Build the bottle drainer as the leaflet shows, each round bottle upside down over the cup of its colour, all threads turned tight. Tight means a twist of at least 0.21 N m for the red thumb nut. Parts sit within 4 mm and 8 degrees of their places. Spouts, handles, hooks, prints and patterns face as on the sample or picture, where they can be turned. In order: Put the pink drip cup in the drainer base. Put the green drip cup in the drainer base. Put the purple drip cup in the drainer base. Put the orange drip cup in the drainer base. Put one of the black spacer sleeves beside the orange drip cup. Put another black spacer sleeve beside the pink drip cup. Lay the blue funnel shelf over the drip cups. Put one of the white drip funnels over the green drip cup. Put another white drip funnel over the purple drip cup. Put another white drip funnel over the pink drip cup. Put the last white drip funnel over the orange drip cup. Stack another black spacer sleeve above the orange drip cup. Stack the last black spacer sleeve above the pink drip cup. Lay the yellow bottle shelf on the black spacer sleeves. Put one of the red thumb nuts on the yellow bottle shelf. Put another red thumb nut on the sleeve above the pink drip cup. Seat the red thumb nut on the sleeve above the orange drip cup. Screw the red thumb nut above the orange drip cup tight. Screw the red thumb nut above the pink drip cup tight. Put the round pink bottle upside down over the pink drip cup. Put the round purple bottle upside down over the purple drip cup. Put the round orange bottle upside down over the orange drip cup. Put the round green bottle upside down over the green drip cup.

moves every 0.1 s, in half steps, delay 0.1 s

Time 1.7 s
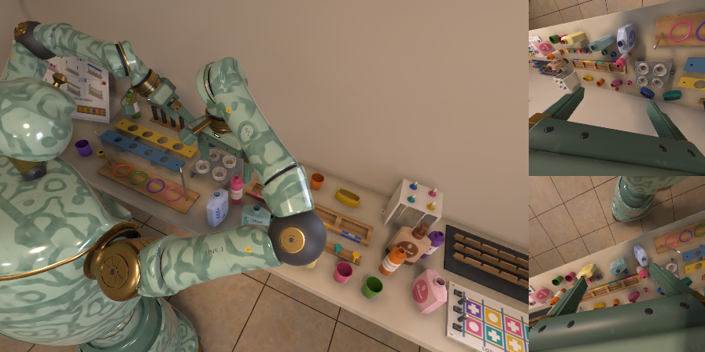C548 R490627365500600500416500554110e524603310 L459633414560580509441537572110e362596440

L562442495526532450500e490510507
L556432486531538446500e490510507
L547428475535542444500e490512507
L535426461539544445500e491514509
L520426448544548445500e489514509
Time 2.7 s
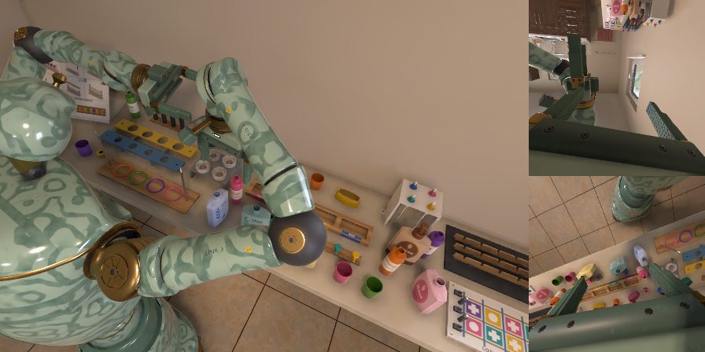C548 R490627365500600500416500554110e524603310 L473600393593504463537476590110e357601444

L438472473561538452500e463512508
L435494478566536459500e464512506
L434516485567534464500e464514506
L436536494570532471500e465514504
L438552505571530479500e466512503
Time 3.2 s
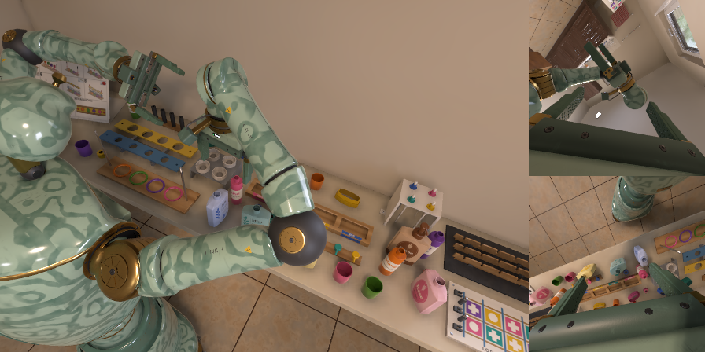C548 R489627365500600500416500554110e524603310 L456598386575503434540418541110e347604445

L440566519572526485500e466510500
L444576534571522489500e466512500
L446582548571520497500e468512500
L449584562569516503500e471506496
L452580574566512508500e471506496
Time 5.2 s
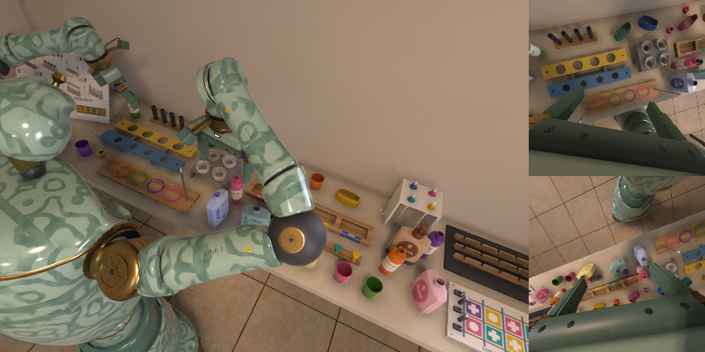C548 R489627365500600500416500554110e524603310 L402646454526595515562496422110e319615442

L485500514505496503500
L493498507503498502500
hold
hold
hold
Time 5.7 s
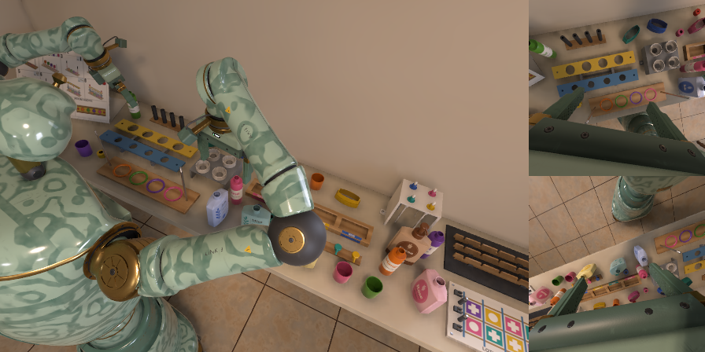C548 R489627365500600500416500554110e524603310 L400646457523595519564500423110e318615442

R501502498500500500460
R510508497500504500500
R523520495500508500500e501504474
R544538490500516500500e502510455
R565556485500524500500e509530450
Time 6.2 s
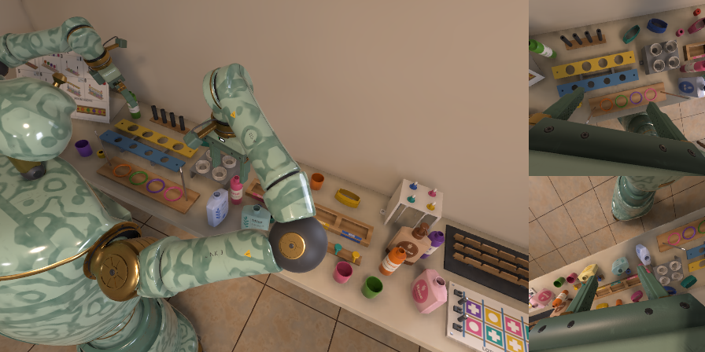C548 R493630365500600500418501557070e525604307 L400646457523595519564500423110e319615442

R579570482500530500500
R589576482501532498500
R593580480501532498500
R593580480500534500500
R593580480498534499500
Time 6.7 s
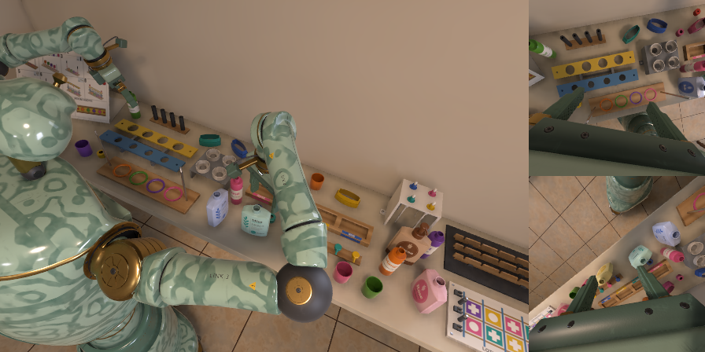C548 R516650361500600500438500578070e528616293 L400646457523595519564500423110e318615442

R593580480500534497500
R593580480500534497500
R593580480500534497500
R594580481501534498500
R594582481501534498500
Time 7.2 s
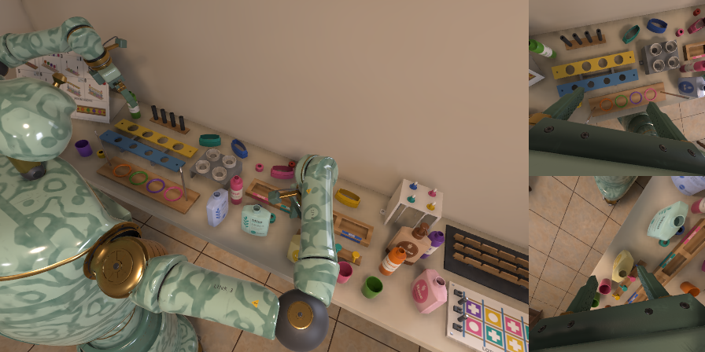C548 R542672356499600499466500594070e528628286 L400646457523595519564500423110e318615442

R594582481500534497500
R594578481500534497500
R594578481501534498500
R592578482502534497500
R583570483501530496500
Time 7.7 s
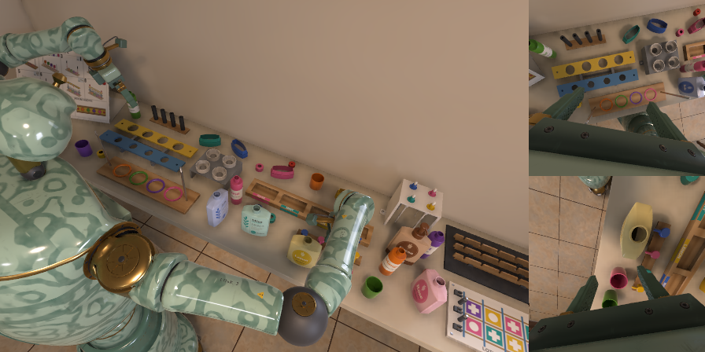C548 R567695351499600500497500600070e529633289 L400646457523595519564500423110e318615442

R574562486500528497500
R555544492501520498500
R533526494501512498500
R516510499
hold
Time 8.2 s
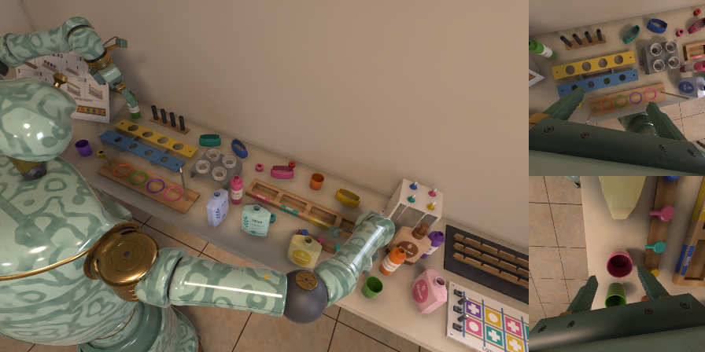C548 R582708348499600500517500599070e531637299 L400646457523595519564500423110e318615442

hold
hold
hold
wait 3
R496508502
R494518505
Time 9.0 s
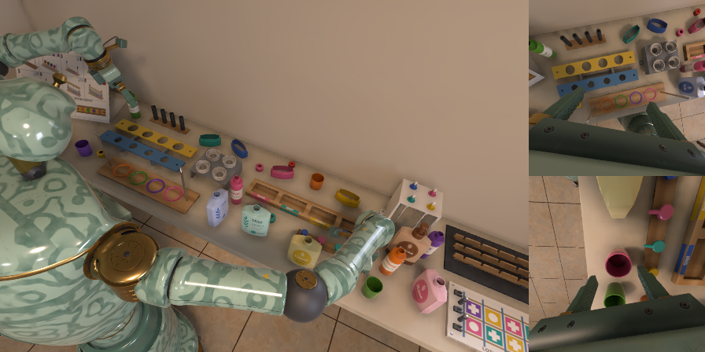C548 R582708349500600500516500599070e531638299 L400646457523595519564500423110e319615442

R494532505
R495542504
R496538502
R497526500
R498512499
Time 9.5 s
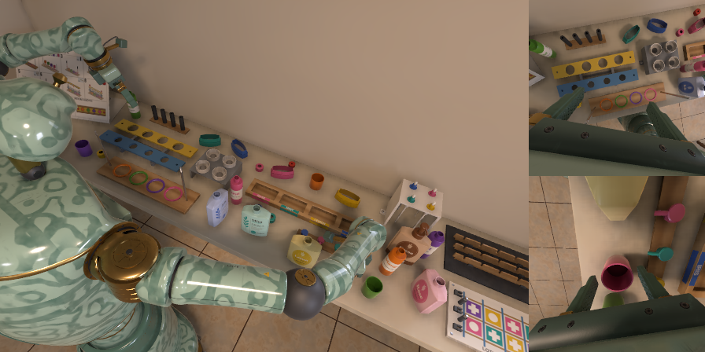C548 R581717350500600500516500599070e531641301 L400646457523595519564500423110e319615442

R500502500501500498500
hold
R498498499500500500477
hold
hold
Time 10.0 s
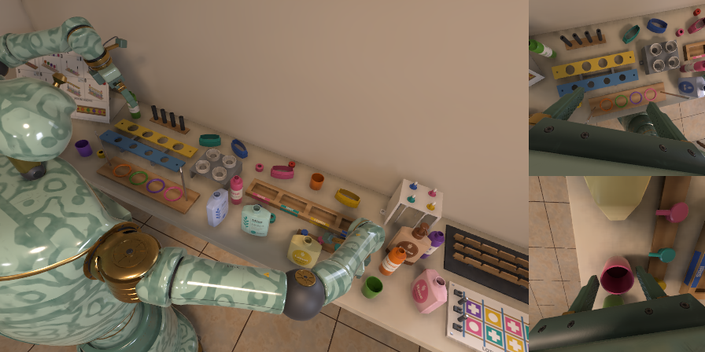C548 R581718350500600500516500599051e531641301 L400646457523595519564500423110e319615442

R500500500
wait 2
R500484500 L496500509
R500466500 L494500523
R498436499e499468487 L489500543
R497408500 L484498560
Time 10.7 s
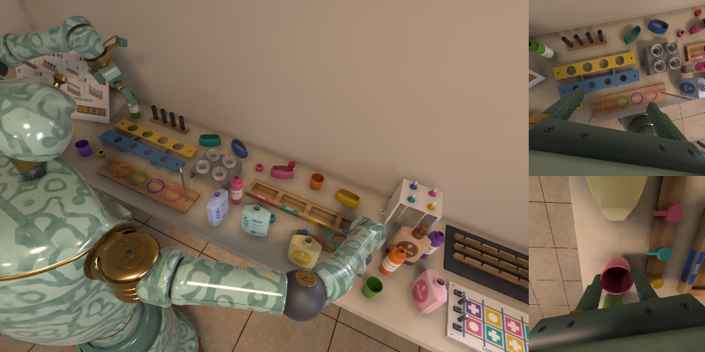C548 R581714350500600500516500599050e531640300 L399646459523596519564500423110e318615442

R496386502 L483498569
R490380503 L484500567
R470388515499502502500 L488498551502498501500
R443402528499504502500 L491498530
R415432540499504502500 L495498514
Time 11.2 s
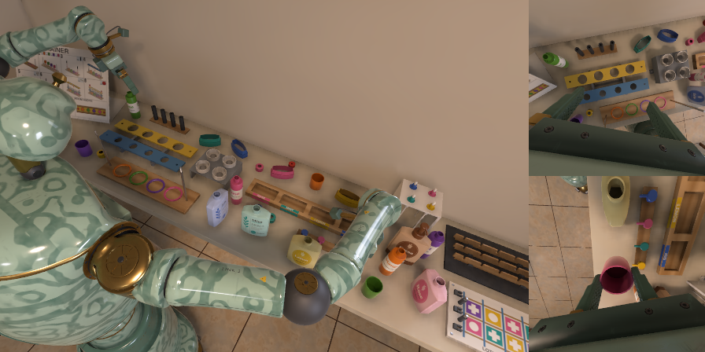C548 R578686352500600501517499599050e530630296 L396646476523596519564500424110e319616442

R396458549500506500500 L498500503
R386476556500506500500
R383484557500506503500
R383486557500506503500
R382486559500506503500
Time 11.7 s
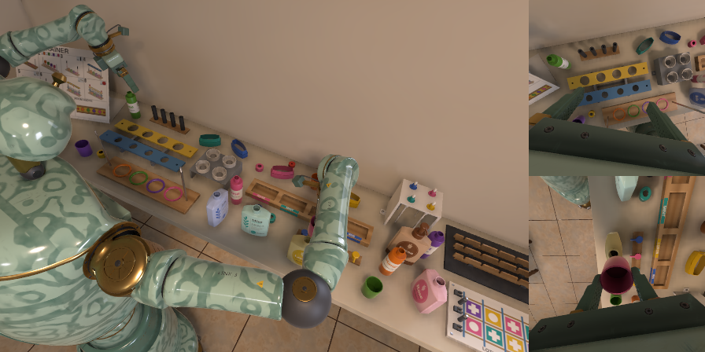C548 R551674364501600500522500598050e530626295 L395646477522596519565500424110e319616442

R383486557500506503500
R382486556500506503500e502478553
R381486557502506501500e501480564
R382484559502506501500e498484575
R381486557500506503500
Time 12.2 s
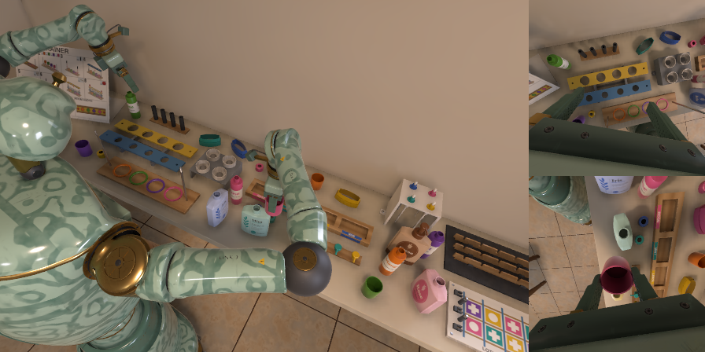C548 R519670379501600500527500596050e530622307 L395646477522595519565500424110e319616442

R383486557500506503500
R381486557500506503500
R379486559502506501500
R381486557502506501500
R381486557500506503500
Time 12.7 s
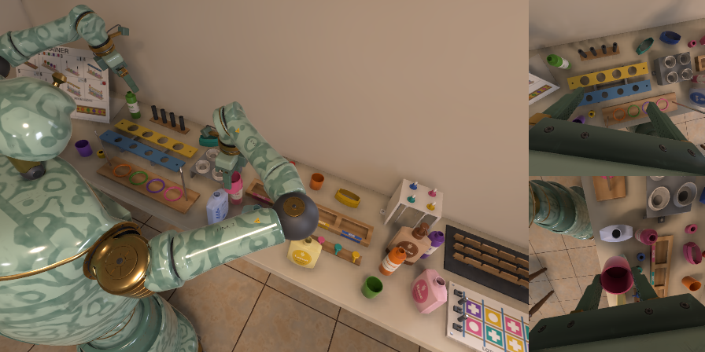C548 R488667394501600500533500594050e526618332 L395646477522596519565500424110e319616442

R382486556500506503500
R381486557502506501500
R381486557502506501500
R382490556502506501500
R390510552
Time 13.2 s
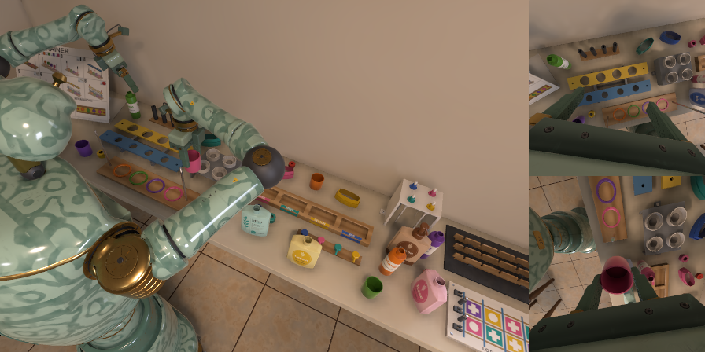C548 R456663409501600500538500592050e509614360 L395646477522596519565500424110e319616442

R403534546500504503500
R431570532500504503500
R458602517e476572534
R481622506e496586519
R494628501e503586510
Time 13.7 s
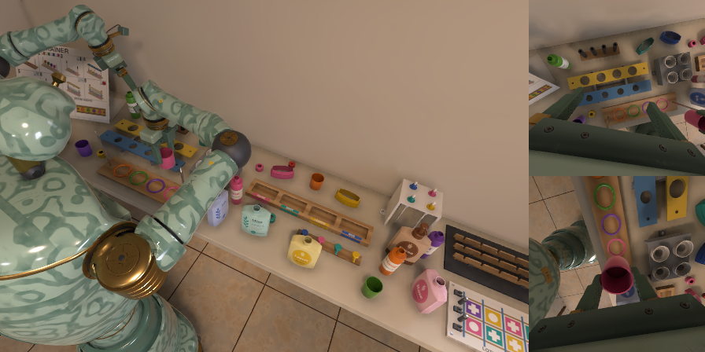C548 R435676418501600499541500591050e493623375 L395646477523595519565500424110e319616442

R498618499e502578504
R497600498
R497572498
R500544497
R501520498
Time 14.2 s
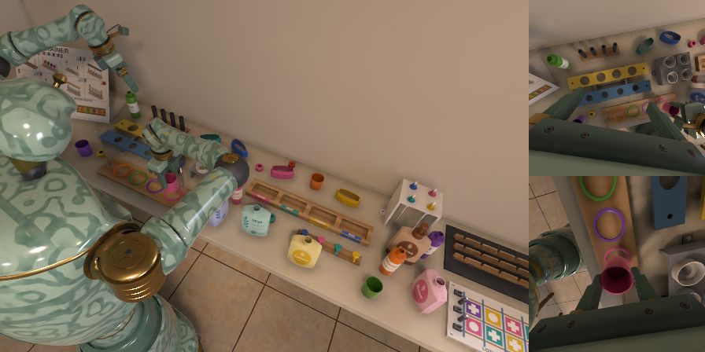C548 R434705419500600500541500591050e492641377 L395646477523595519565500424110e319616442

hold
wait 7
L500498497
hold
R498498499
hold
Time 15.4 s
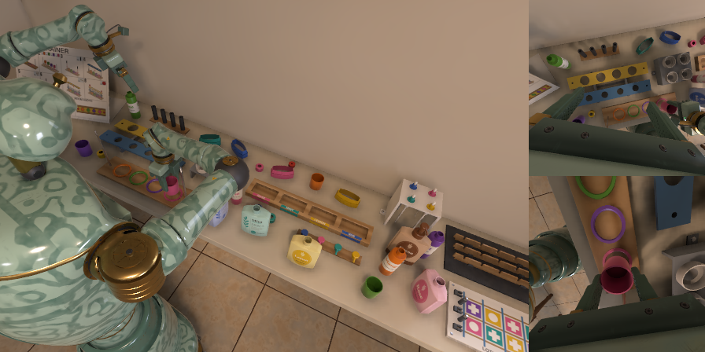C548 R434708419500600500541500591050e492643376 L395646477523595519565500424110e319616442

L500498500
R500500500
R500510500
R499520502
R499522502502500501500
R498520499
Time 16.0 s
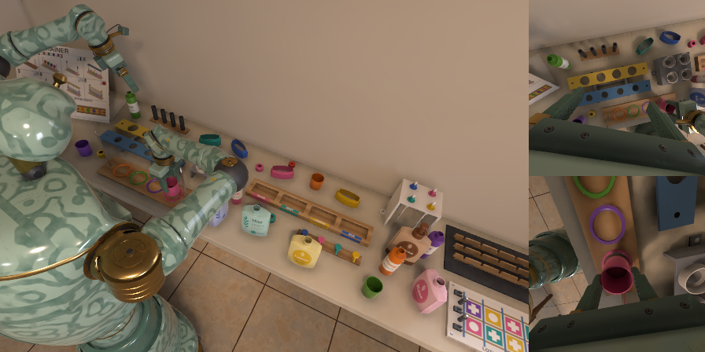C548 R434711419500600500541500591050e492644377 L395646477523595519565500424110e319616442

R500516497
R500514500
R500508500
hold
hold
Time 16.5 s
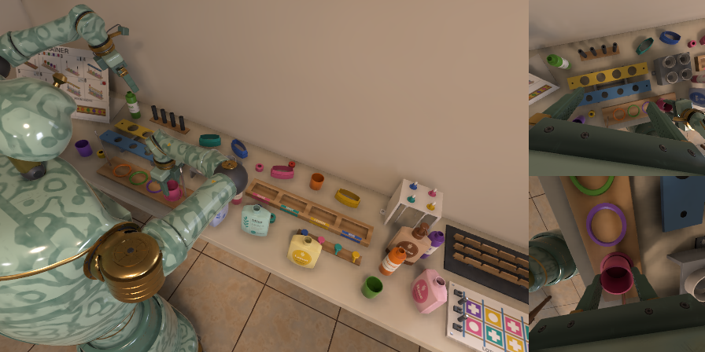C548 R434714419500600500541500591050e492647376 L395646477523595519565500424110e319616442

R500498500501500498511 L500498497
hold
R498500499500500500500
R500500497
hold
hold
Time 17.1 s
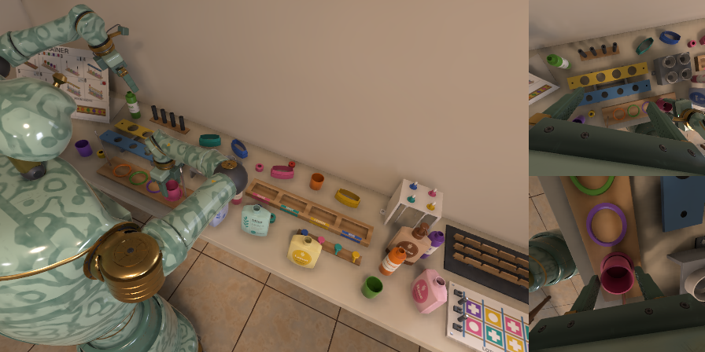C548 R434714419500600501541499591061e492647376 L395646477523595519565500424110e319616442

hold
R500484500
R500464500
R504432498500502500500
R510408493498508499500
R533404482500520497500
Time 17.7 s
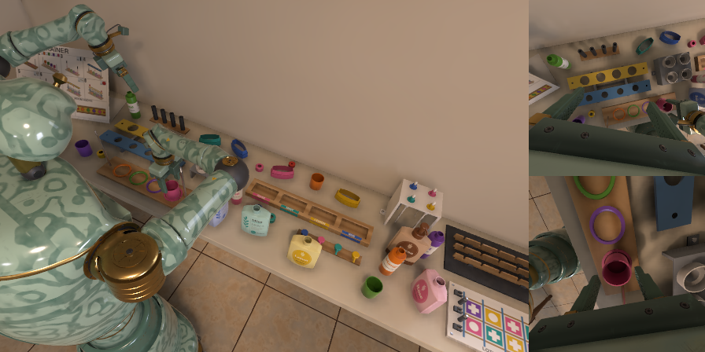C548 R434706419500600501542499591061e493642376 L395646477523595519565500424110e319616442

R559416469498534496509
R585448457496546495500e562472451
R600474449497556493500e571492438
R607490446499560492500e573500429
R608496444499560492500
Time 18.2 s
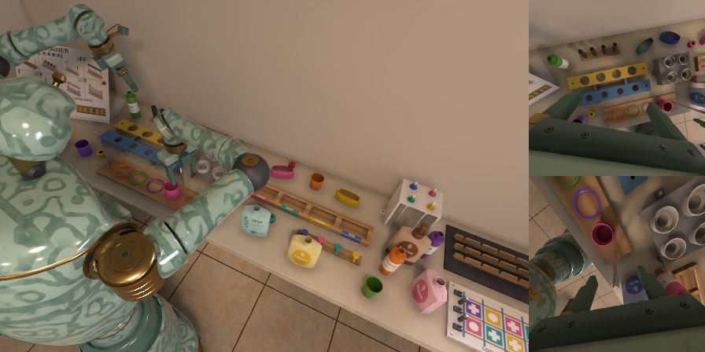C548 R452688411504600499570498571070e507631366 L395646477523595519565500424110e319616442

R608498444499560492500
R607496443497560490500
R608496444500560490500
R608496444501560488500
R605496445501560488500
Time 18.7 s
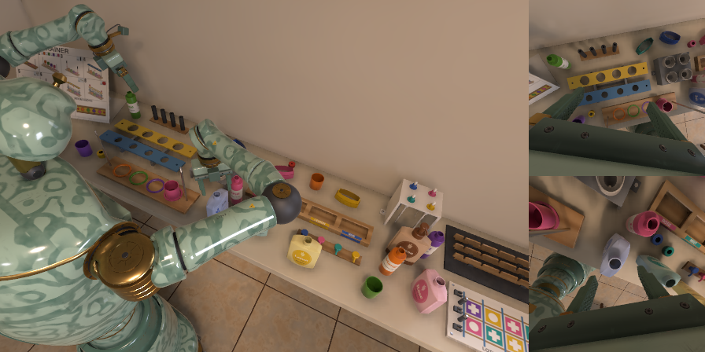C548 R481687397510599496597491523070e523631344 L395646477523595519565500424110e319616442

R607496446501560488500
R608498444504560488500
R608496444505560486500
R608496444505560486500
R608496444505558486500
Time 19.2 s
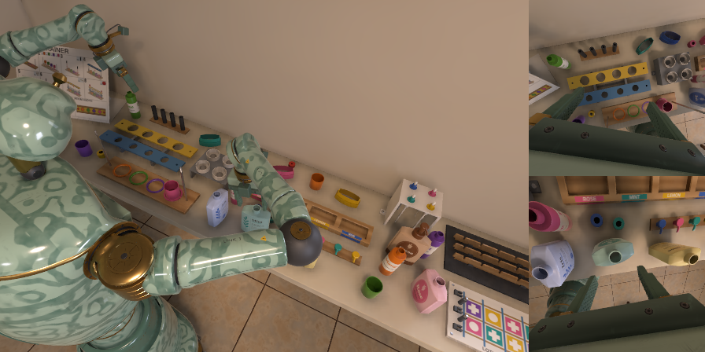C548 R510686383516598492593482467070e531630320 L395646477523595519565500424110e319616442

R608496444505558486500
R608496444506560485500
R608496444507560483500
R608496444509558484500
R608496444509556484500
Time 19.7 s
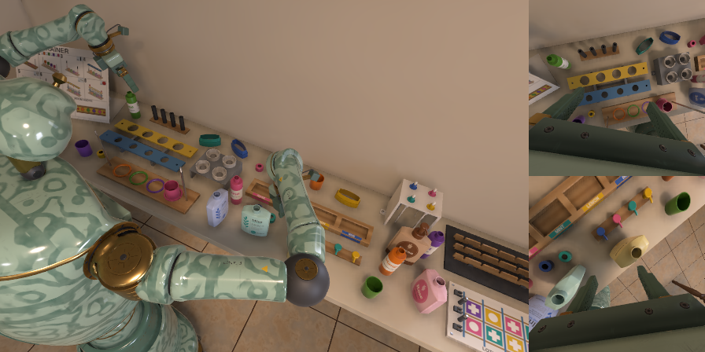C548 R539684369522597488559477423070e531631303 L395646477523595519565500424110e319616442

R609496443510558483500
R608496444510558483500
R608496444510556483500
R607496443511556481500
R608496442512558479500
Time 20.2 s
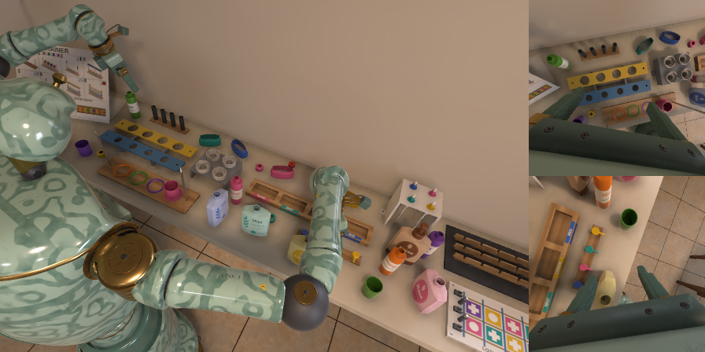C548 R569683355528595484508481402070e530633295 L395646477523595519565500424110e319616442

R608498444512556479500
R604506447514554480500
R590534453513546482500
R572564461508538486500
R547586475504524491500
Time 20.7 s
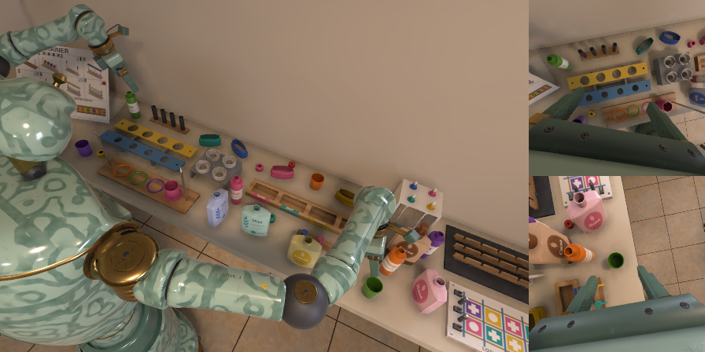C548 R596685342533592481457496410070e531636297 L395646477523595519565500424110e319616442

R523596489502510494500
R508578496
R501550498
R498522499
R498506499
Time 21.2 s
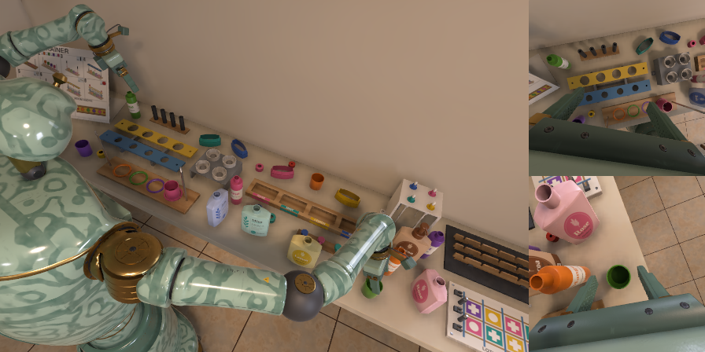C548 R603706339534591479447500415070e531644302 L395646477523595519565500424110e319616442

hold
hold
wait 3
R500508500
R499520502
R499536502
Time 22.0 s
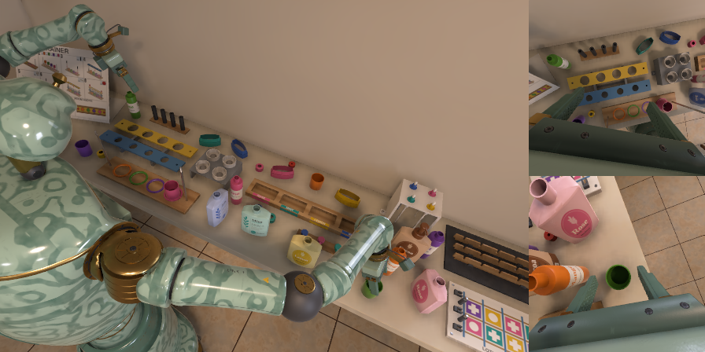C548 R603707339535591479447500415070e531644302 L395646477523595519565500424110e319616442

R499546502
R499540502
R500526500
R498512499
hold
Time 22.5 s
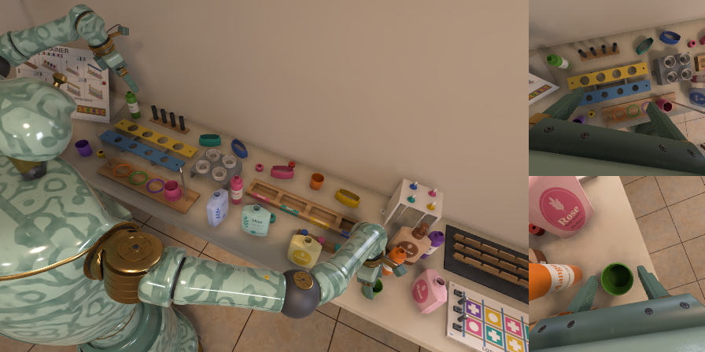C548 R603717339535591479447500415070e531649304 L395646477523595519565500424110e319616442

hold
R500498500502500501477
hold
hold
hold
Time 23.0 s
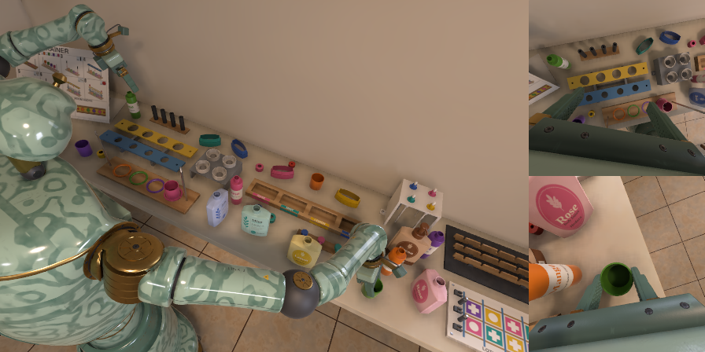C548 R603718339534592479447501415050e531649304 L395646477523595519565500424110e319616442

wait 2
R500488497
R500472497
R500448500
R500426500
R498404499
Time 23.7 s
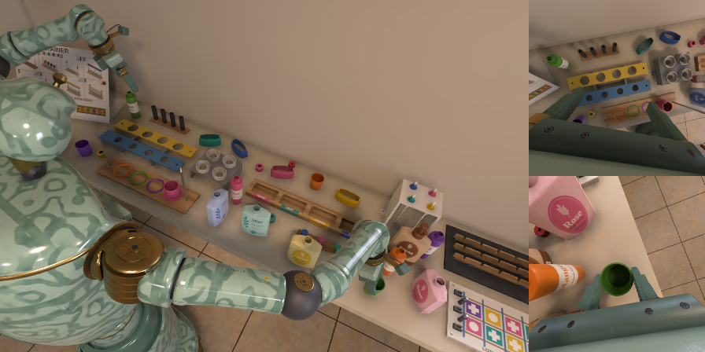C548 R603712339534592479447501415050e531646303 L395646477523596519565500424110e319616442

R498394499
R498400499
R500416500498502499500
R501440498
R500464500
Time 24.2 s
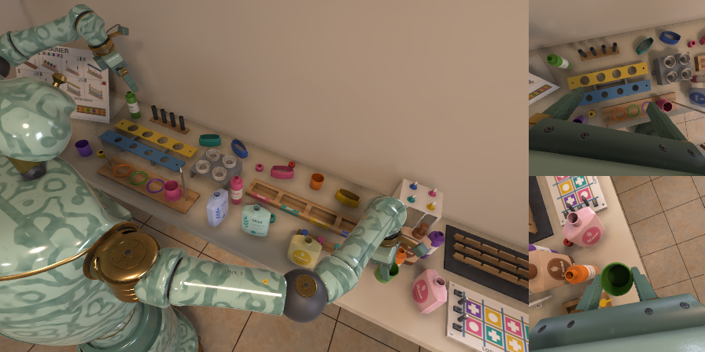C548 R603686339535591479447501415050e531637300 L395646477523595519565500424110e319616442

R500484500
hold
hold
B500500501
B498497509
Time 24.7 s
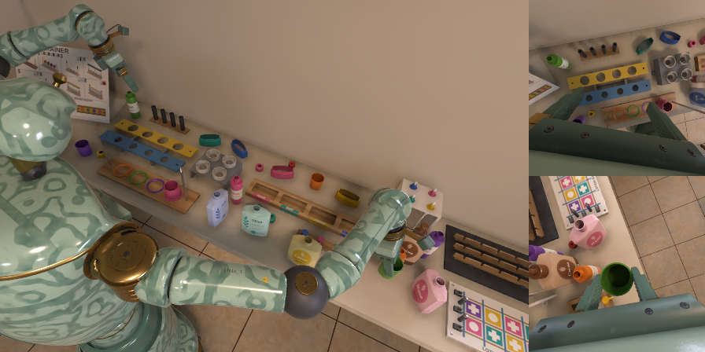C548 R603681339535591479447501415050e531635300 L395646477523595519565500424110e319616442

B494492523
R500498497 B491487540
B488483553
B486480562
B485479566
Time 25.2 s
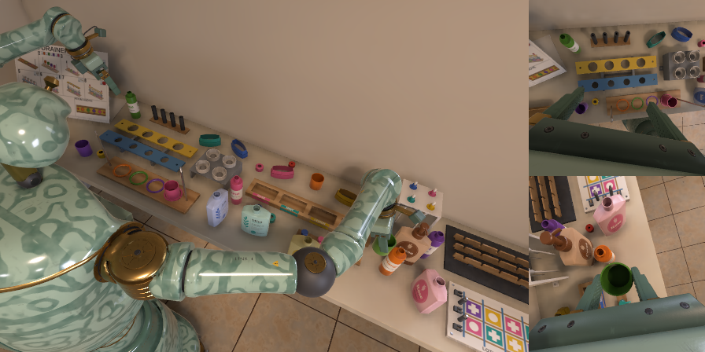C548 R602681360537591484459501409050e536635310 L378646469520596522574500433110e309616427

B485479567
B486480562
B488483553
B491487541
B495492525
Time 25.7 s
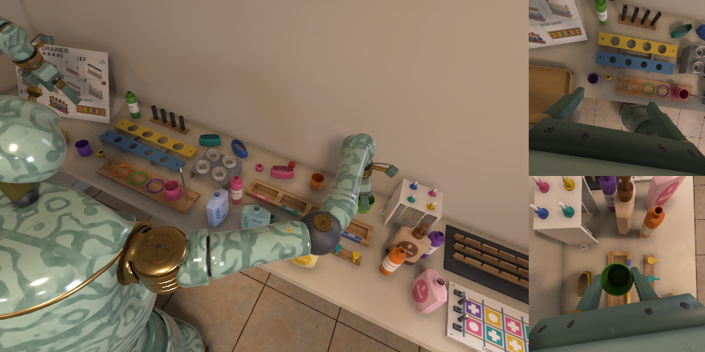C548 R595681395540591492480501402050e542635332 L352645450514595526588500452110e294616392

hold
hold
hold
hold
hold
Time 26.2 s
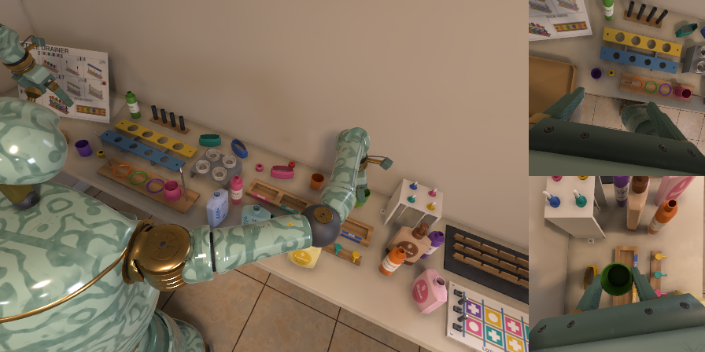C548 R594681399540591494483501401050e543635336 L350646448513596526589500454110e292616386

hold
R486498502500496500500 L497512505500504500460
R467498506499492502500 L493528510501510498500
R437496512499484504500 L487552518502518497500
R410496519498476506500 L483576527502526497500
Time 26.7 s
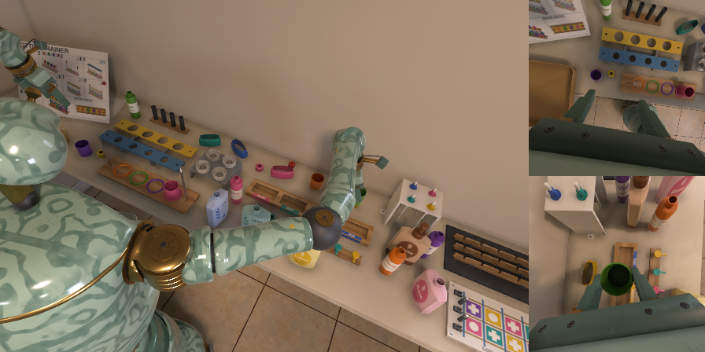C548 R589681400540592495487500401050e543635334 L349650449516595526586500450070e292618386

R389496524498470506500 L478596534503534495500
R378496526497468508500 L476606537505538496500
R373496527496466509500 L475610539505538496500
R373496527497466510500 L475612539505538496500
R373496527497466510500 L475612539506538495500
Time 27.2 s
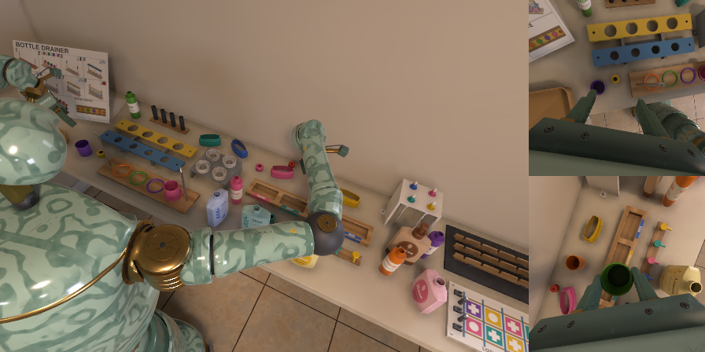C548 R558680406535594504517498401050e544635331 L343677459527594522565499424070e289629386

R370496528497466508500 L475610539505540493500
R370496528498466506500 L476600534505536496500
R370496528500466507500 L479586529505530496500
R369496525500466507500e482494553 L486560520504522498500
R371496526501466506500e477492557 L494534513503512500500e517512514
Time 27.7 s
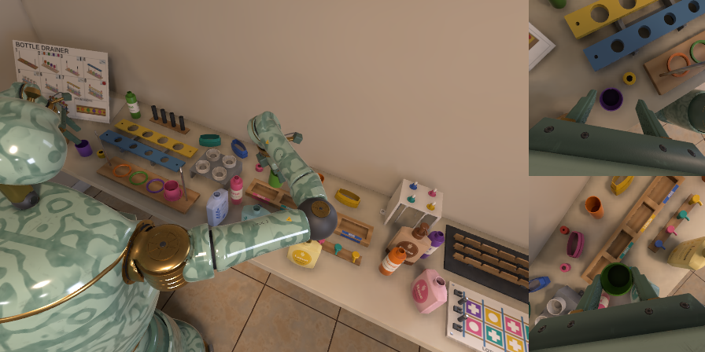C548 R523679413527595512546498411050e542635340 L337704469538591515538499407070e294641392

R371494526501464506500 L497516505
R371494526502464504500 L499504502500502500500
R371496526502464504500
R371494529502464504500
R373494527503466502500
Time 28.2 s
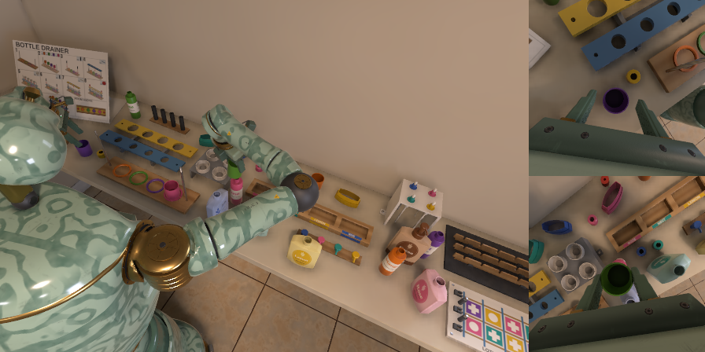C548 R489678419519596521573501432050e533633357 L336707470538591513534499406070e297643394

R371496526503466502500
R371496526503466502500
R373494527504466501500
R373494527506464499500 L501498498
R374494526507466497500
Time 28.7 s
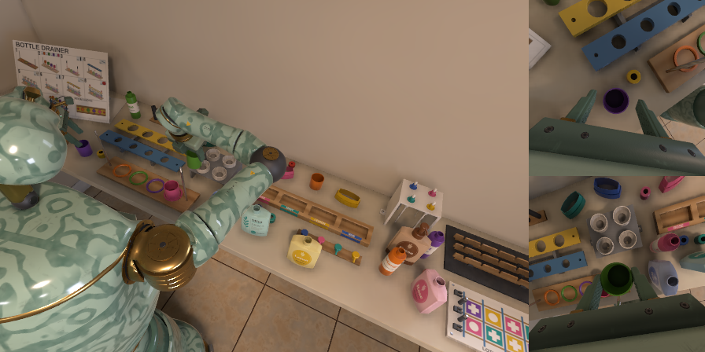C548 R454677426511595529591503458050e515632376 L336707470538591513534500406070e297643394

R373492527508466499500
R373492527508466499500
R371494526508466499500
R374498526508466499500
R382514524508468499500
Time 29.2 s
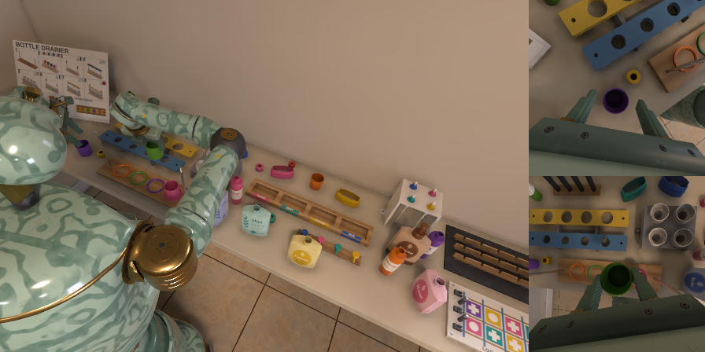C548 R419676432503593536599502489050e489631389 L336707470538591513534500406070e297643394

R396536522508472499500
R427570517506480499500e440536509
R457598509503488500500e466550503
R482604504502494501500e483548500
R496596502e495544497
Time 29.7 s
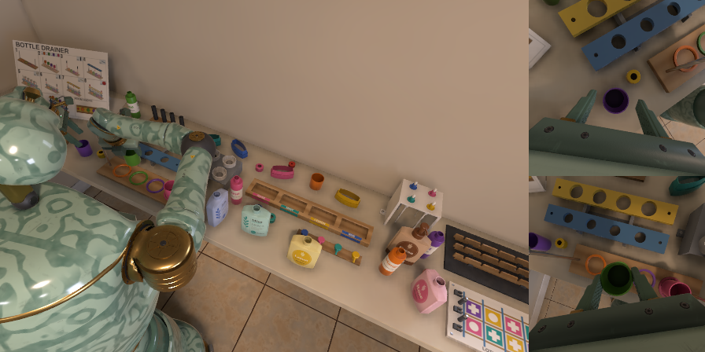C548 R398693436497592540600500508050e470638393 L336707470538591513534500406070e297643394

R503572500
R503546500
R502520501
R501506498
hold
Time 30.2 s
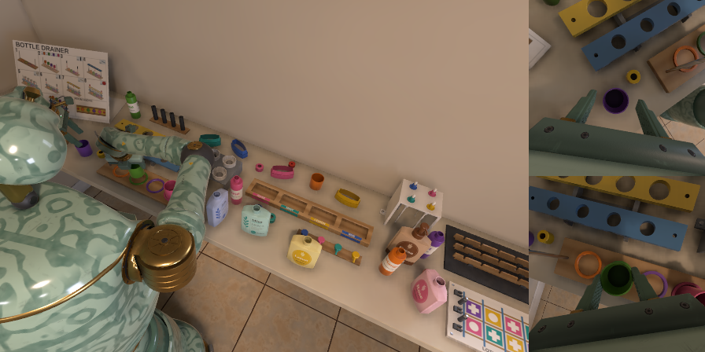C548 R398707437496591540600501509050e468646392 L336707470538591513534500406070e297643394

hold
hold
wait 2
R498510499
R497520500
R497524500
